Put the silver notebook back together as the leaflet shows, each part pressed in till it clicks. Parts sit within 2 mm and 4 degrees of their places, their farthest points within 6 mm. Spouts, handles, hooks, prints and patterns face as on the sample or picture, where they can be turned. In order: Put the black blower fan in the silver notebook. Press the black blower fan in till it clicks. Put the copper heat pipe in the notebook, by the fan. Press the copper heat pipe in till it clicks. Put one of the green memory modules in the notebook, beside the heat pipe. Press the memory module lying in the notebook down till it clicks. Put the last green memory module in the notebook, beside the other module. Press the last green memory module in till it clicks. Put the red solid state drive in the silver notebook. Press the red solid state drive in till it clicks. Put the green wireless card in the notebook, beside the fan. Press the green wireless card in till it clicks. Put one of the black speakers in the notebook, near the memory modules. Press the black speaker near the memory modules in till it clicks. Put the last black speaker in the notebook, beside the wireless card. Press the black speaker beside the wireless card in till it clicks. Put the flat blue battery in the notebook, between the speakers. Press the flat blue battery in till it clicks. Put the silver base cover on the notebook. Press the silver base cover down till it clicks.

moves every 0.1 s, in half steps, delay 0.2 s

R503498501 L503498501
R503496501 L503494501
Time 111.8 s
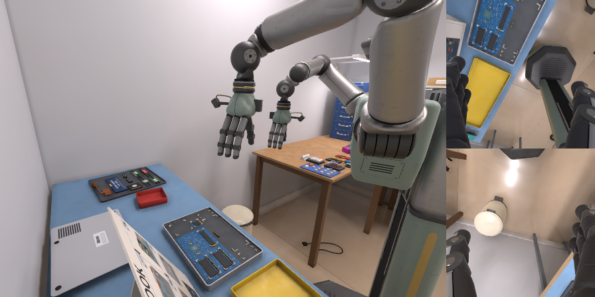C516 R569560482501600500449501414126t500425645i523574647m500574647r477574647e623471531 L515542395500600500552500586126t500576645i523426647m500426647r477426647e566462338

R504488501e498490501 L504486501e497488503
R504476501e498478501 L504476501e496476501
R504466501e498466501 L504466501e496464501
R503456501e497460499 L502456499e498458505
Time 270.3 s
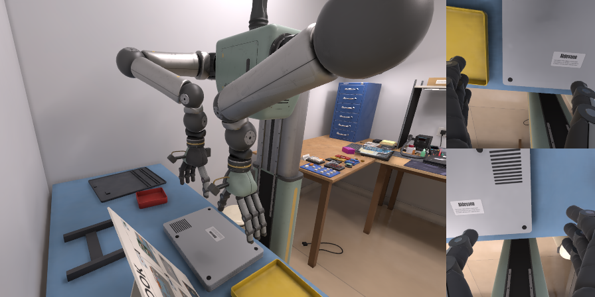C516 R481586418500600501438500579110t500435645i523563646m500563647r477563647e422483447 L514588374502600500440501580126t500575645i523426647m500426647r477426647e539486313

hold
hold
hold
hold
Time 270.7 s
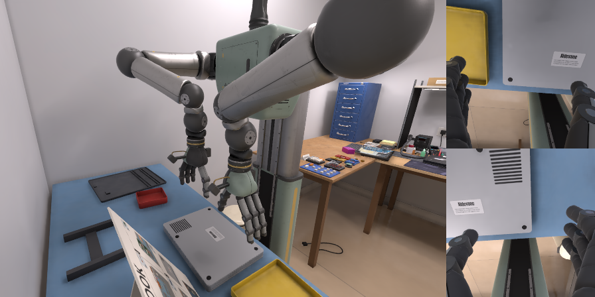C516 R481586419500600501438500579110t500435645i523563646m500563647r477563647e422483447 L514588374502600500440501580126t500575645i523426647m500426647r477426647e539486313

hold
hold
hold
hold
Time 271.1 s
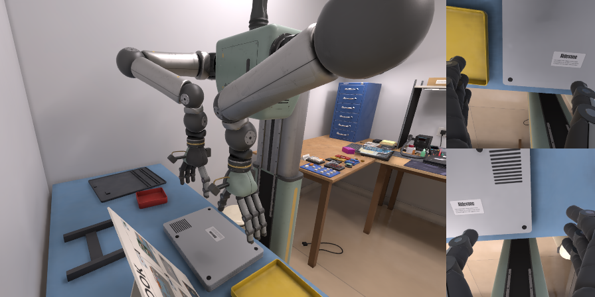C516 R481586419500600501438500579110t500435645i523563646m500563647r477563647e422483447 L514588374502600500440501580126t500575645i523426647m500426647r477426647e539486313

done
